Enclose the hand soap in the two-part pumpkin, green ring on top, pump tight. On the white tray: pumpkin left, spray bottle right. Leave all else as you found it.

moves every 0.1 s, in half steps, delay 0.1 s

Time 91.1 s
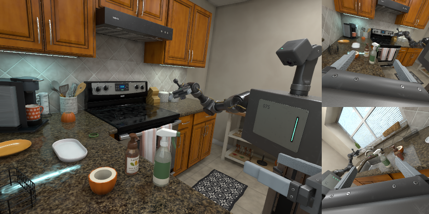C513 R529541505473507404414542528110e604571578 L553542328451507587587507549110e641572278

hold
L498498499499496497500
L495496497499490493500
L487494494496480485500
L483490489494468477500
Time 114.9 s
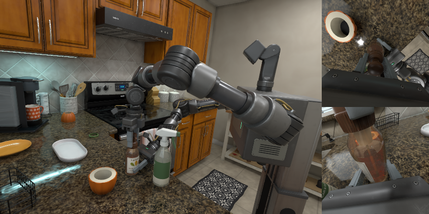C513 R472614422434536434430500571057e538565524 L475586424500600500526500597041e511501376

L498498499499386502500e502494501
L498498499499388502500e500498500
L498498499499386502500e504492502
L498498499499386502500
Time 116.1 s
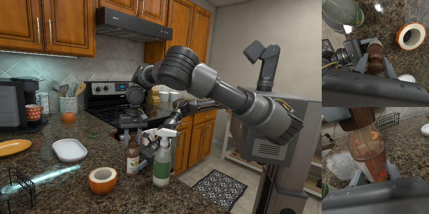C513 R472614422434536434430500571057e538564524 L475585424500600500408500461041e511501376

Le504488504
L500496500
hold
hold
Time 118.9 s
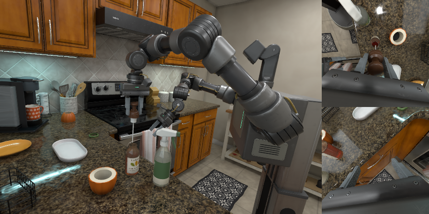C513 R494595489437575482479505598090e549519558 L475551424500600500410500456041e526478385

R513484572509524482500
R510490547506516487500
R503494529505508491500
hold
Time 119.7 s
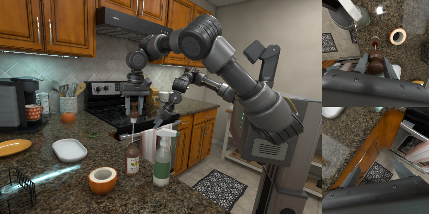C513 R497591506447585499497500600090e553511560 L475551424500600500410500455041e526478385

B504500495
B513500482
B523499468
R495504506 L494504508 B526499462
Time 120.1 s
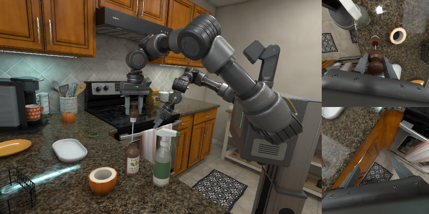C513 R496591507446584500499500600090e553511561 L474551426499600500410500457041e523478386

B519499472
L500500504 B508500487
R508492493 B501500497
R514488485 B501500500
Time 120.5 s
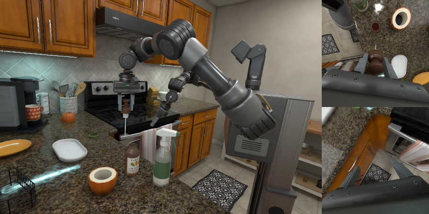C513 R492593522447585503506500600090e555511569 L463553443501600499407500464041e512478398

L512492486 B502500499
B504500496
B506500493
B507500490
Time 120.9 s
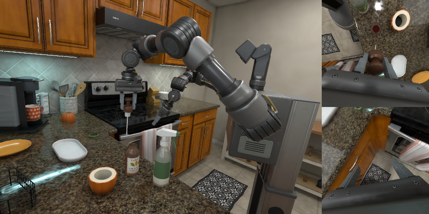C513 R494591520446584504507499600090e555511569 L465551441499600501407499464041e511478397

B508500489
B508500489
B509500488
B509500487
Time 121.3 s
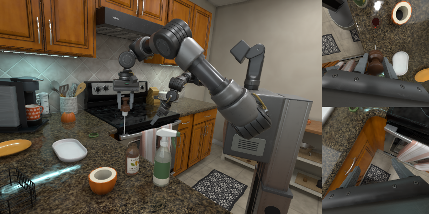C513 R493591526447584506510500599090e556511573 L461551448500600500406500467041e506478403

B510500486
B511500485
B511500484
B511500485
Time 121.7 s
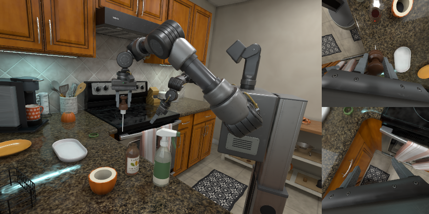C513 R492592532447585507513500599090e557511576 L457552455500600500404500470041e502478408

B511500485
B512500485
B512500484
B511500485
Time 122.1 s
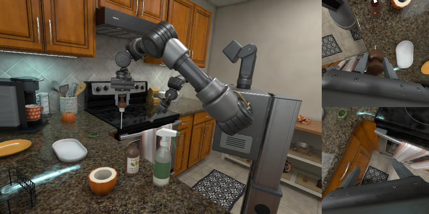C513 R492591538447585510518500598090e558511580 L454551463500600500403500475041e496478414

B511500485
B511500486
B510500486
B509500487
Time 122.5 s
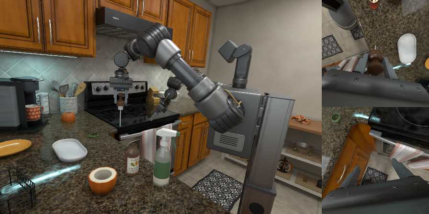C513 R492591546448585512522500597090e560511585 L450551473500600500402500479041e489478423

B509500488
B508500490
B507500491
B506500492
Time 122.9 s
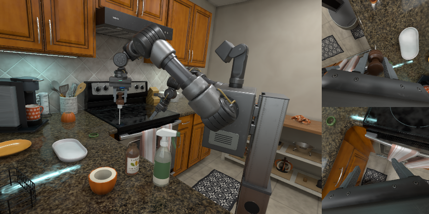C513 R492591551448585514525500597090e561511587 L448551479500600500402500482041e486478427

B506500493
B505500494
B503500496
B502500498
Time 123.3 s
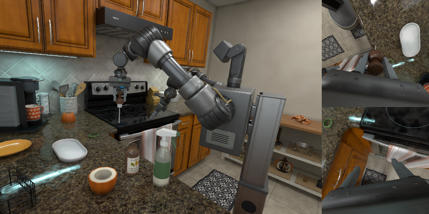C513 R492591555449585515527500596090e562511590 L446551484500600500401500484041e483478431

hold
hold
B500500500
hold
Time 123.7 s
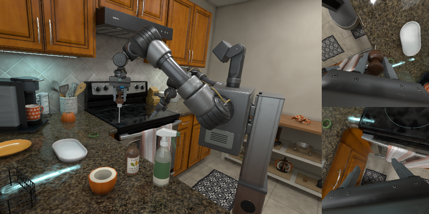C513 R492591555449585515528500596090e562511590 L446551485500600500401500485041e483478431

B501500499
B502500498
B503500497
B503500496
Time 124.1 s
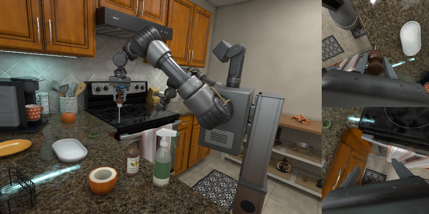C513 R492591556449585515528500596090e562511590 L446551485500600500401500485041e483478432

B503500496
B503500495
B503500495
B503500495
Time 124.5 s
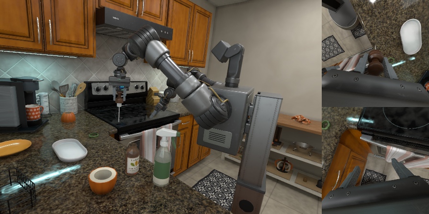C513 R492591558449585516529500596090e563511592 L445551488500600500401500486041e481478434

B504500495
B504500494
B505500493
B505500493
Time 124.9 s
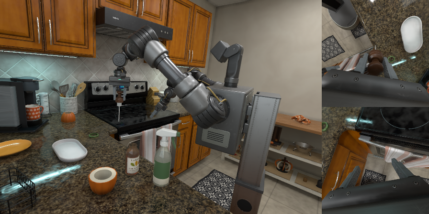C513 R492591560449585516530500595090e563511593 L445551490500600500401500487041e480478436

B505500493
B505500493
B506500492
B507500490
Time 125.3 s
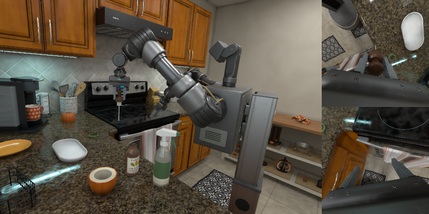C513 R492592563449585517532500595090e564511594 L444551494500600500401500489041e478478439

B508500487
B509499484
B510499481
B511499478
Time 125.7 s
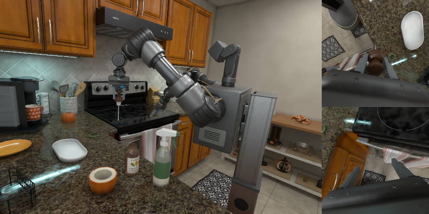C513 R491591563449585517532500595090e563511595 L443551495500600500401500489041e477478440

L500500500 B512499475
R501498498 L501500498 B514499470
B517499463
B519500459
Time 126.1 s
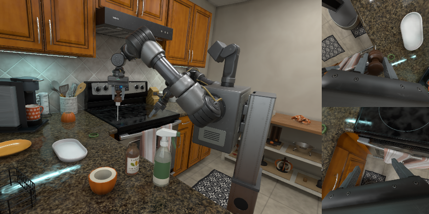C513 R490591563449584517531500595090e561511595 L442551493500600500401500488041e477478439

B519500455
L497502505 B519501455
R500500500 B518501451
R502498496 B518501449
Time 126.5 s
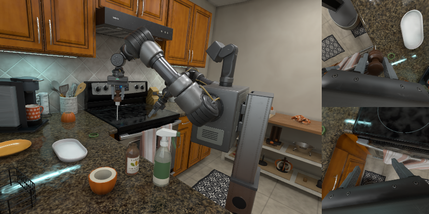C513 R488592565449585517531500595090e560511597 L441552496500600500401500488041e475478441

B518502446
B517502449
B517503446
B517503445
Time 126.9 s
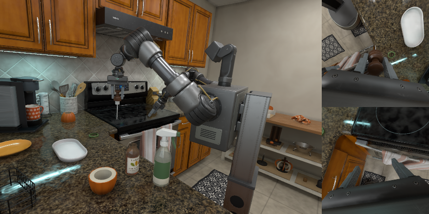C513 R488591568449585517532500595090e560511599 L440551499500600500401500489041e474478444

B517504444
B516504444
B515504444
B514505445
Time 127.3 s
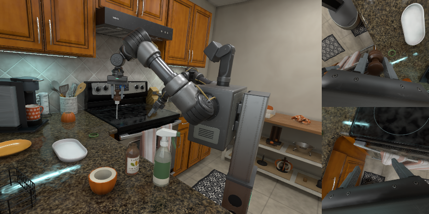C513 R488591570450585518533500594090e560511601 L439551502500600500400500490041e472478447

B514505447
B513505448
hold
B510505450
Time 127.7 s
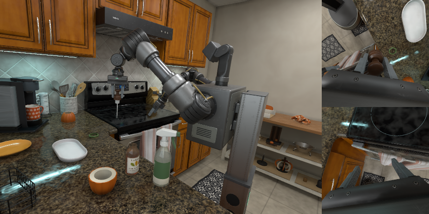C513 R489591573450585519535500594090e561511602 L438551506500600500400500492041e470478450

L502498496
hold
B509506450
B513506446
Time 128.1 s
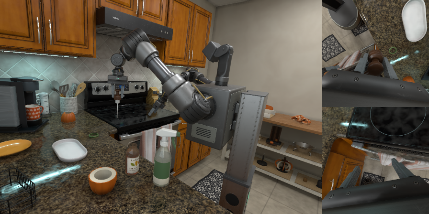C513 R489591574450584519536500593090e562511603 L438551508500600500400500493041e470478452

B522505436
B534503417
R501498498 L500498500 B551501388
R503502508 B566499366
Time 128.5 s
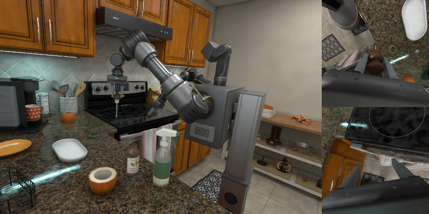C513 R489591577450584520536500593090e561511605 L437551510500600501400500494041e468478455

R502506514 L500504518 B579497349
B588495336
R499502506500502500500 L498502508498502499500 B591495336
L499504515 B580499359
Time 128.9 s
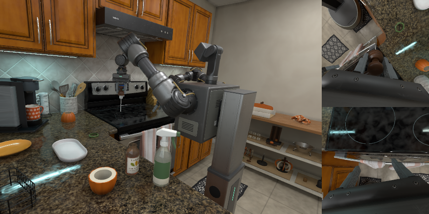C513 R499590605455584529553499585090e576511621 L436551550500600501401500512041e456478490

B555503403
R504494488 L505492485 B535504428
R505478458504498502500 L507482450 B519505446
R511478447 L515482436506498501500
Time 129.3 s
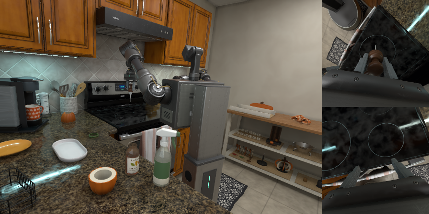C513 R517594649464586537573501568090e596510636 L441554613500600497407501537041e447477539

L530482432 B498505489
R524480443 L548500410 B496505510
R515490420 L551538385481514502500 B497505522
R504504408 L557588361461520503500 B497505529
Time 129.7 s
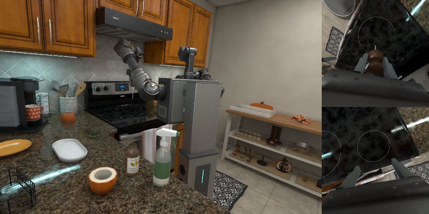C513 R525591657466583543577499563090e605506634 L443543626500599512407496536041e442472534

R500520411488496496500e478538512 L559610370452524503500e562544616 B497505535
R499530453 L541604422456522503500e555538604 B496505538
R486526533 L504554515479510498500 B496505543
R470532581495502497500 L458512597503490495500 B497505548
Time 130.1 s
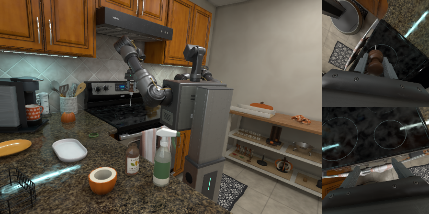C513 R515587630460583539568499573090e585508638 L445552584498600495407500537041e444476530

R467528566 L442498592511486496500 B497505551
L462484535 B496505556
R504480479 L496472485510498503500 B495505564
B494505572
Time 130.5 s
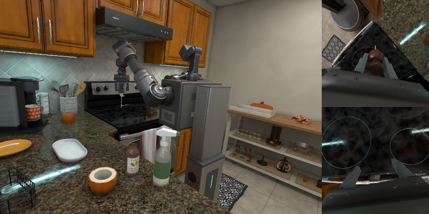C513 R491594637458586530559500580090e571510640 L424554586502600497402503519041e442477520

B493505576
R513494488 B493505580
L499502506 B493505585
B494505588
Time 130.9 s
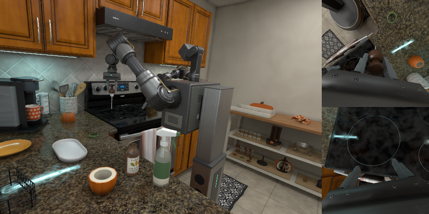C513 R471590614451584523542499591090e544509639 L416550550500600501400500500041e442476492

L475518519498500499500 B495505590
L487506503 B496505590
B495505591
R513488488 B494505593
